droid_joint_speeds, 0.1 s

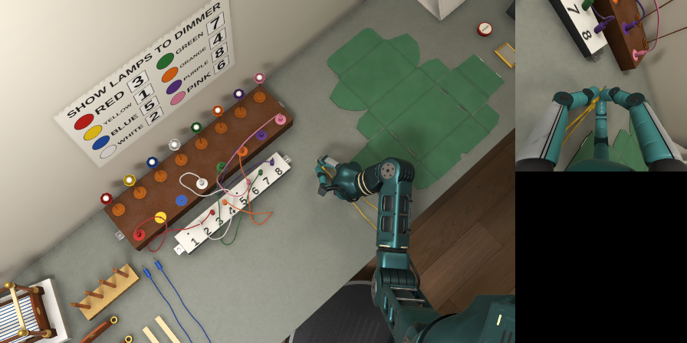R joints 70 18 85 44 -107 10, 381 -381 842, 70 -31 -64, -5 -92 38, 5, tips 0 -12 153, 5 3 150, -13 7 153. Torso joints 677. Base. Camera 352 89 2211, 13 -27 -96, -91 -41 0

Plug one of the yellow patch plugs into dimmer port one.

[0.05, 0.03, 0.72, 0.27, -0.16, 0.58, 1.00, 0.000, 0.000, 0.000, 0.000, 0.000, 0.000, 0.000, 0.000, 0.000, 0.000, 0.000, 0.000, 0.00]
